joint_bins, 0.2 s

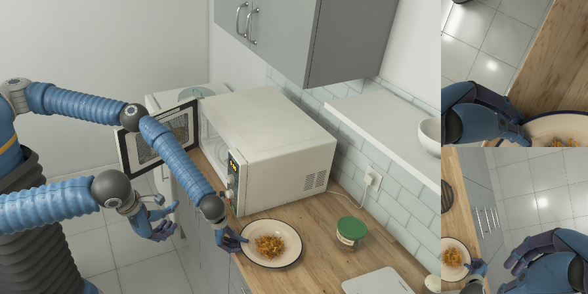R joints 106 33 -97 71 -65 71 -43, 926 -107 1315, 25 86 -44, 1 -45 -89, 46, tips 15 11 144, 23 72 143, 5 72 142, -10 73 138. L joints 90 11 -118 44 92 -61 -115, 1049 184 948, 74 38 -55, 49 25 83, 0, tips 13 -37 145, 23 -49 142, 9 -50 142, -10 -52 138. Torso joints 479. Camera 1308 -730 2054, -30 76 -58, 93 37 1

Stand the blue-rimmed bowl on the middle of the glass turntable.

128 128 128 128 128 128 128 102 128 128 128 128 128 128 128 128 128 128 128 128 128 128 128 128 128 128 128 0 128 128 128 128 128 128 128 128 128 128 128 128 128
